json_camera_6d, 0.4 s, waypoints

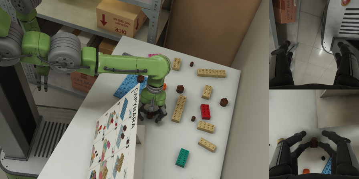R 60 103 1170, -7 71 70, -99 -14 4, 42, tips 18 -29 147, 18 29 146, -18 18 145, -18 -19 145. L -506 -65 1697, -13 50 86, -11 85 -51, 126, tips 18 74 147, 18 -74 147, -18 -74 147, -18 74 147. Base. Camera 1815, 6 -61 -79
{"right": {"position": [0.060, 0.103, 1.170], "rotation": [-0.121, 0.686, -0.717, -0.990, -0.137, 0.036], "gripper": 0.042, "thumb": [0.018, -0.029, 0.147], "index": [0.018, 0.029, 0.146], "middle": [-0.018, 0.018, 0.145], "ring": [-0.018, -0.019, 0.145]}, "left": {"position": [-0.506, -0.065, 1.697], "rotation": [0.986, 0.155, 0.054, -0.106, 0.854, -0.510], "gripper": 0.126, "thumb": [0.018, 0.074, 0.147], "index": [0.018, -0.074, 0.147], "middle": [-0.018, -0.074, 0.147], "ring": [-0.018, 0.074, 0.147]}, "base": [0.000, 0.000, 0.000]}

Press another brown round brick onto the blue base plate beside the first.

{"right": {"position": [0.061, 0.098, 1.165], "rotation": [-0.120, 0.685, -0.718, -0.990, -0.139, 0.033], "gripper": 0.042, "thumb": [0.018, -0.029, 0.147], "index": [0.018, 0.030, 0.146], "middle": [-0.018, 0.006, 0.140], "ring": [-0.018, -0.006, 0.140]}, "left": {"position": [-0.506, -0.065, 1.697], "rotation": [0.986, 0.154, 0.057, -0.105, 0.856, -0.505], "gripper": 0.126, "thumb": [0.018, 0.074, 0.147], "index": [0.018, -0.074, 0.147], "middle": [-0.018, -0.074, 0.147], "ring": [-0.018, 0.074, 0.147]}, "base": [0.000, 0.000, 0.000]}
